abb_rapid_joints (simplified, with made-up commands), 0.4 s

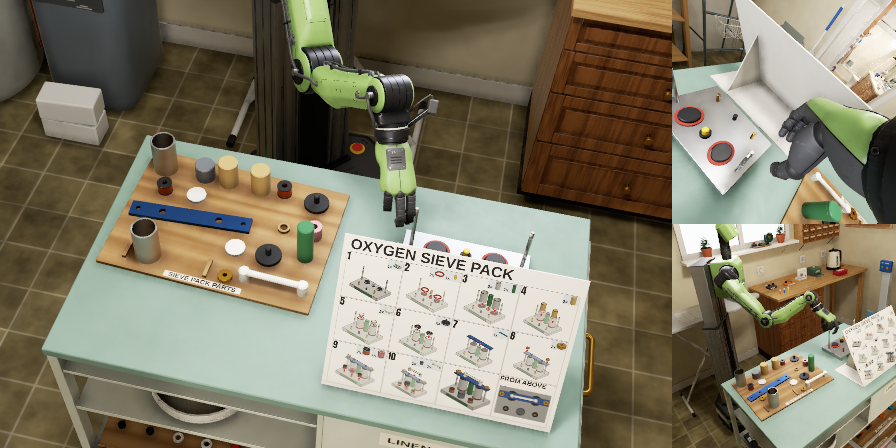R joints 41 16 83 -90 24, 660 -313 177, 3 3 -100, 87 -50 1, 43, tips 15 18 124, 23 76 125, 6 76 125, -10 41 66. Torso joints 757. Base. Camera 1471 -1108 1500, -50 39 -78, 58 81 4
MoveAbsJ [41.2,15.9,83.0,-89.6,24.0], v10, fine, tool0;
g_MoveTo 42.5;
Set_thumb [14.9,18.1,124.3];
Set_index [23.4,75.7,125.0];
Set_middle [6.2,75.5,125.2];
Set_ring [-10.1,40.6,65.7];
Set_torso [757.0];
Set_base [0.0,0.0,0.0];

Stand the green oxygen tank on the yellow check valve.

MoveAbsJ [34.4,23.1,89.1,-92.9,40.2], v200, fine, tool0;
g_MoveTo 42.4;
Set_thumb [15.1,18.3,124.2];
Set_ring [-10.1,40.5,65.1];
